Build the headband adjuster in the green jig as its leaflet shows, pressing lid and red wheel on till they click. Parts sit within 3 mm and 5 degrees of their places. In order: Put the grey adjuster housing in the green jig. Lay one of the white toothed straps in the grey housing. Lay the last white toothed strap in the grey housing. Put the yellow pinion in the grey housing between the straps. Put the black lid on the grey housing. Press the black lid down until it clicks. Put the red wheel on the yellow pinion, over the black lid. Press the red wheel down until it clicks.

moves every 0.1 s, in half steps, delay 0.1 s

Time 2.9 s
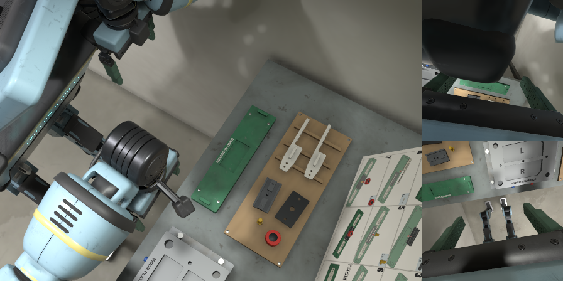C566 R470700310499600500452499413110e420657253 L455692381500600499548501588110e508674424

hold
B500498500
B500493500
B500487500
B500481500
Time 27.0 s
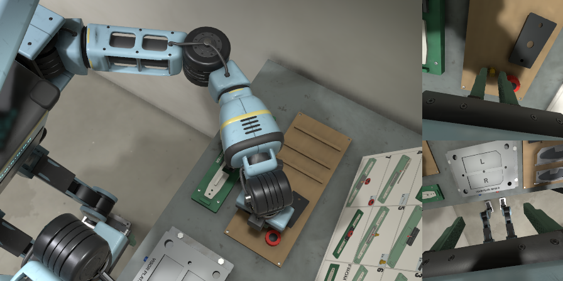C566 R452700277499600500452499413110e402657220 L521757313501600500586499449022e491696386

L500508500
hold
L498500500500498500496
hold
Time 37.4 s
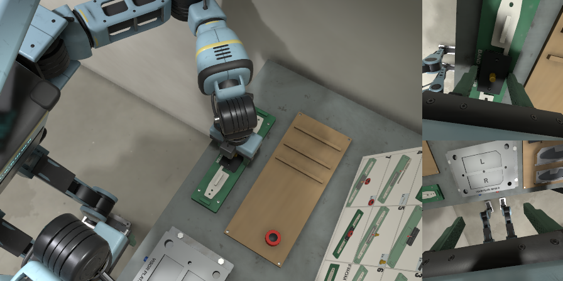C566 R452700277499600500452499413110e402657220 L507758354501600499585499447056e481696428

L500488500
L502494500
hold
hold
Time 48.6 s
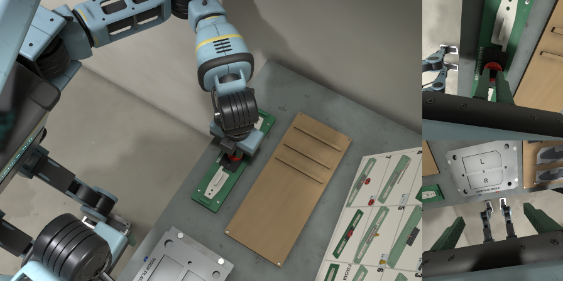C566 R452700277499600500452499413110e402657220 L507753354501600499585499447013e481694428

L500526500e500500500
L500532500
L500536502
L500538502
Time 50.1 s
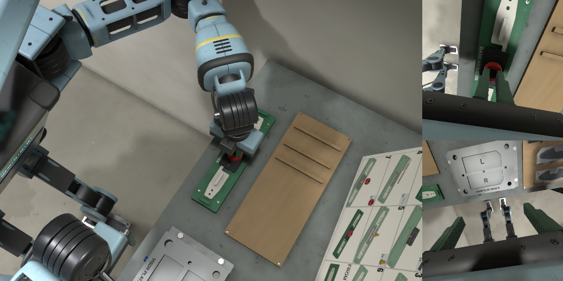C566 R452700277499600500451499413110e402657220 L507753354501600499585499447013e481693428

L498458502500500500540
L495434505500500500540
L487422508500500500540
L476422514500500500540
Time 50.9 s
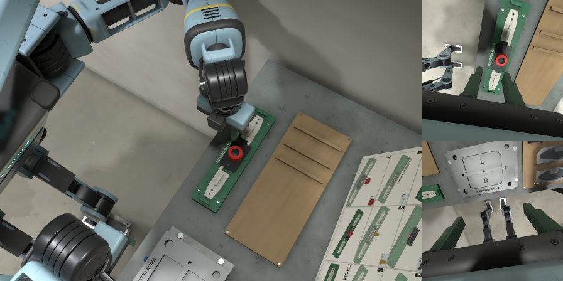C566 R452700277499600500452499413110e402657220 L501729359501600499585498447044e478686433

L494494503500500500540
L500500500500500500537
hold
hold
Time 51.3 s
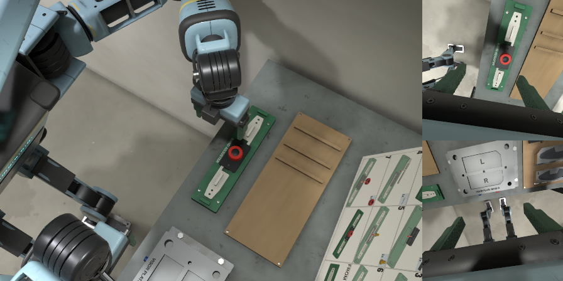C566 R452700277499600500452499413110e402657220 L499726360501600499585499447102e477686434

hold
L500502500
hold
hold
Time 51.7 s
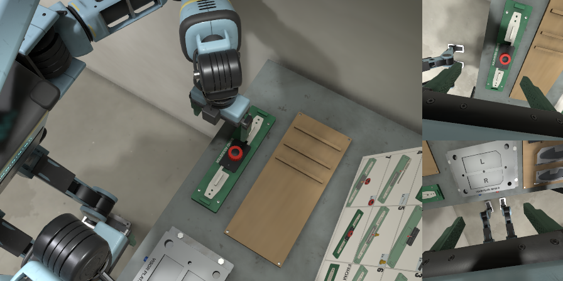C566 R452700277499600500452499413110e402657220 L499726360501600499585499447110e477686434

hold
hold
hold
hold
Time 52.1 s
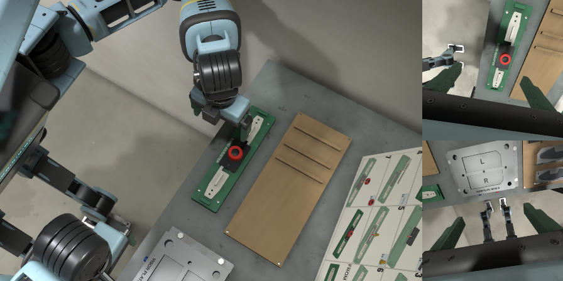C566 R452700277499600500452499413110e402657220 L499726360501600499585499447110e477686434

done
